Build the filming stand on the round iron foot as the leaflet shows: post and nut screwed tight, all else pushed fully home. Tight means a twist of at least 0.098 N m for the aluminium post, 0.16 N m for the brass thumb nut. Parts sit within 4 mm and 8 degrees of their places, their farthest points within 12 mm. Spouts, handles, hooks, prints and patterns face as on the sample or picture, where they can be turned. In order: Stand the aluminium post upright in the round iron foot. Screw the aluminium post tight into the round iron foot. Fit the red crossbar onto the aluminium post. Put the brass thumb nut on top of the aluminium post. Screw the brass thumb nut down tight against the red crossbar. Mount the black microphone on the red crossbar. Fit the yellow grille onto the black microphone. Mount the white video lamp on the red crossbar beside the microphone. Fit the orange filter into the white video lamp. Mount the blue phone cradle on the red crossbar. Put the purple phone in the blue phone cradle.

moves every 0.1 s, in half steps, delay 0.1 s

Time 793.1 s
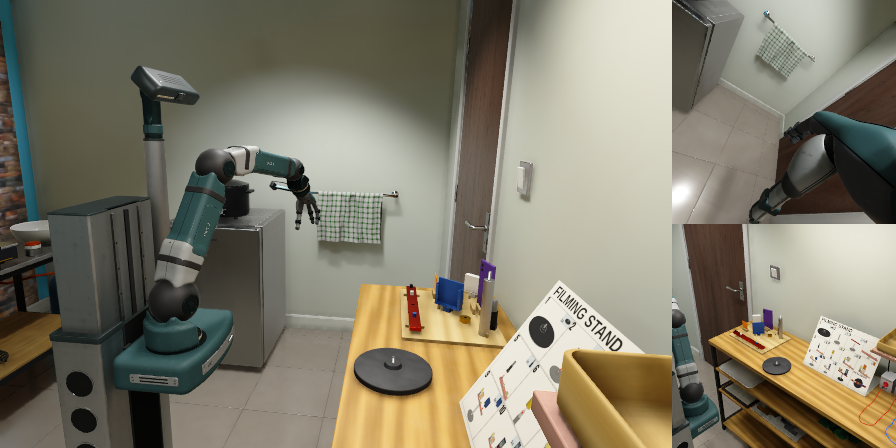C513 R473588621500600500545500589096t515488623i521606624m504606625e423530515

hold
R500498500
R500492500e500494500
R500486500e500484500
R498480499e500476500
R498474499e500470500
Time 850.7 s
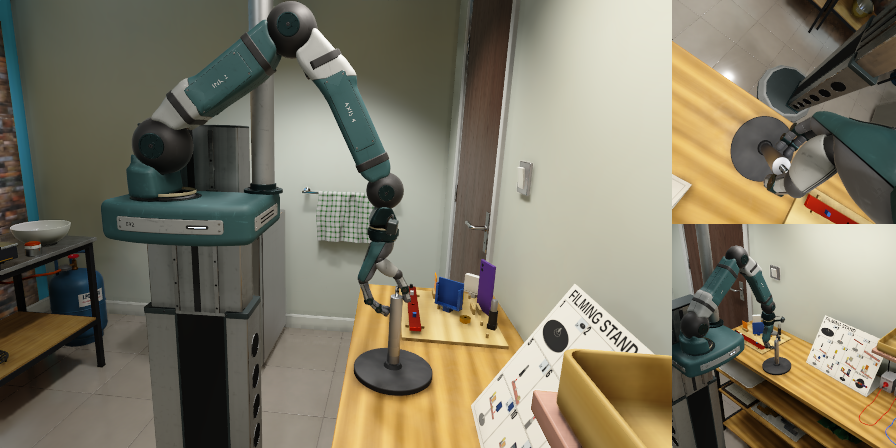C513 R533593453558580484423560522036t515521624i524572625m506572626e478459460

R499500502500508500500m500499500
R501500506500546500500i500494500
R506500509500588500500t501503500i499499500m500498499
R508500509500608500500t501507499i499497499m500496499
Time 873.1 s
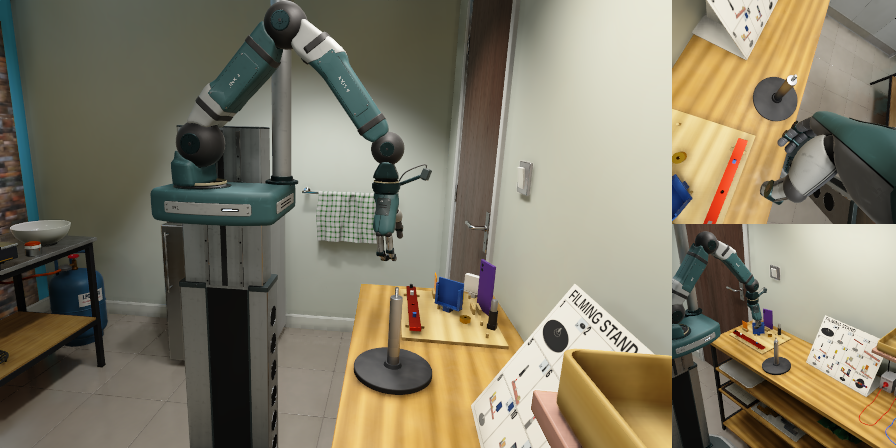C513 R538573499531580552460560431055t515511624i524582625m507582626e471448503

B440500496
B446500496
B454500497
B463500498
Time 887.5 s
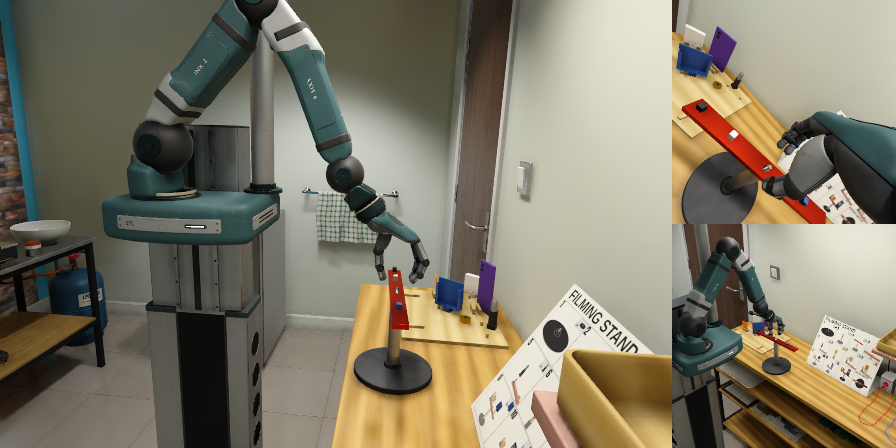C513 R534578454500600497600499493046t515516624i523577625m506577625e464447459

B484500499
B469500497
B455500495
B448500494
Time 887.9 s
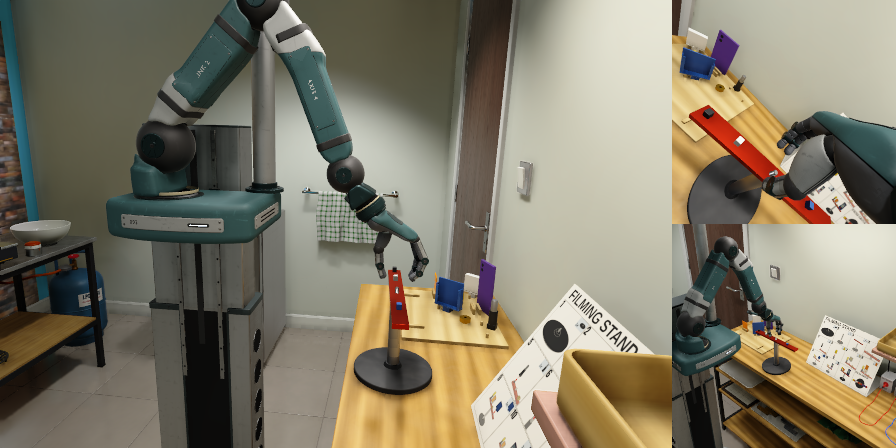C513 R534578459501600497600499493046t515516624i523577625m506577625e464447465

B447500494
B453500495
B464500496
B480500498
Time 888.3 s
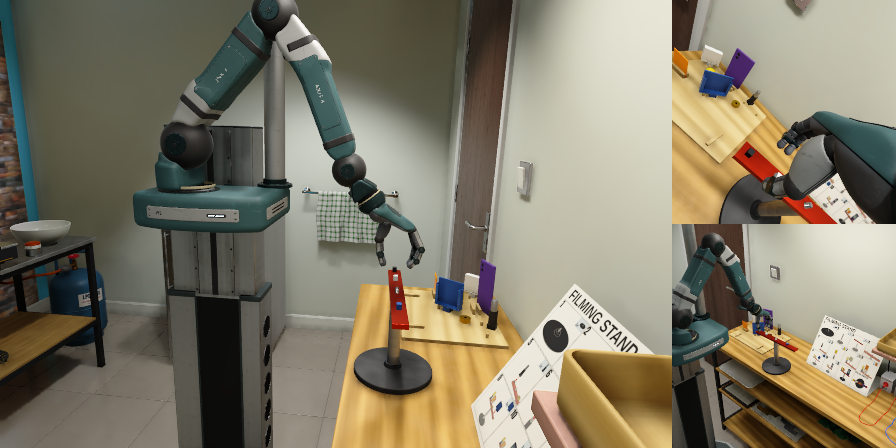C513 R537578480500600497600499491046t515516624i523577625m506577625e467447486

hold
hold
hold
hold
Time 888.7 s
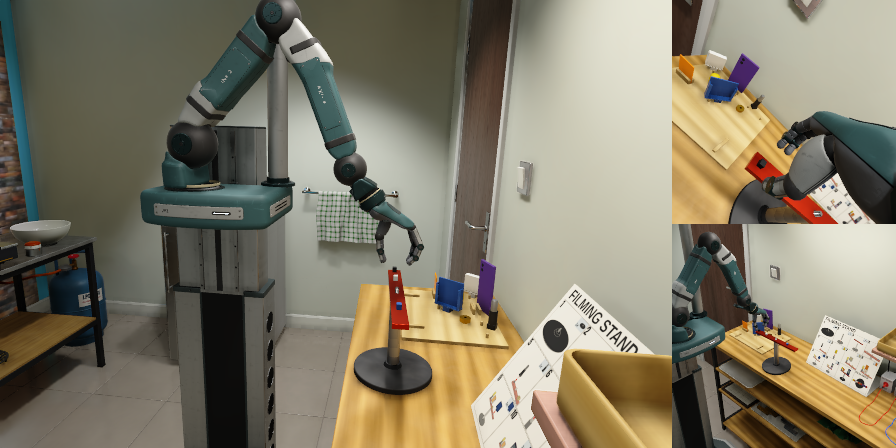C513 R537578484500600497600499491046t515516624i523577625m506577625e467447490

hold
hold
hold
hold
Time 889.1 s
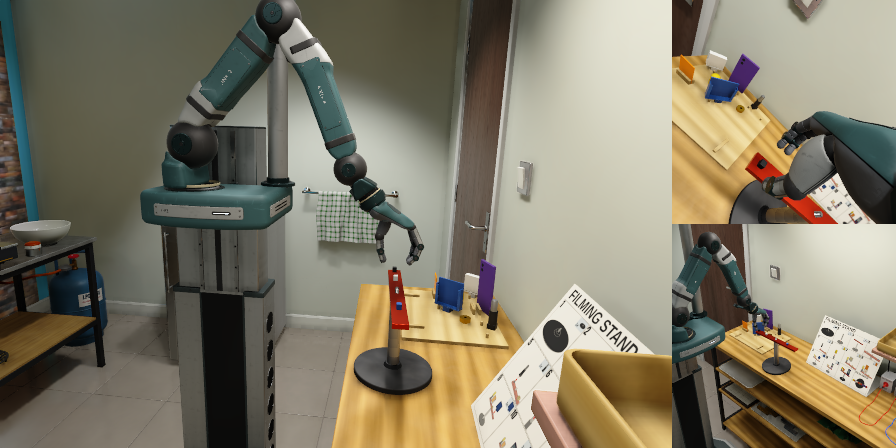C513 R537578484500600497600499491046t515516624i523577625m506577625e467447490

hold
Rt500499500i500501500m500499500
Rt500493501i499508502m499491497
Rt500483501i496518501m499475480
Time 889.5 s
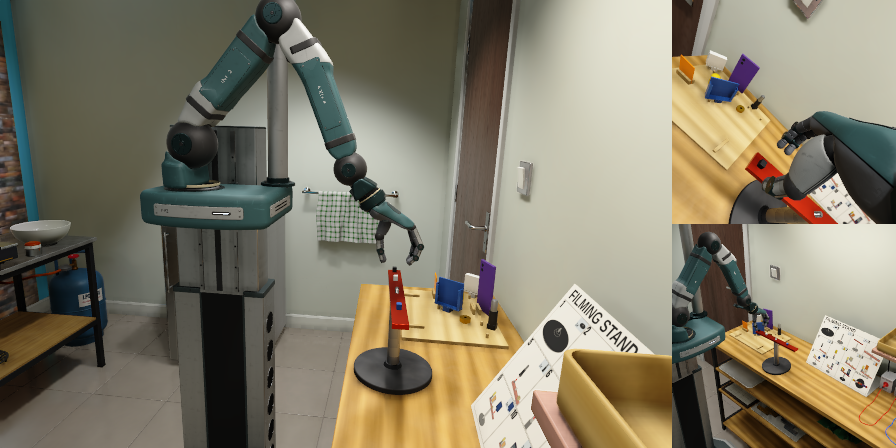C513 R537578485500600497600499491046t515516624i523577625m506577625e467447490

Rt500476499i494523499m500469460
Rt500479498i494519497m500480461
Ri496510497m501492475
Rm501499489
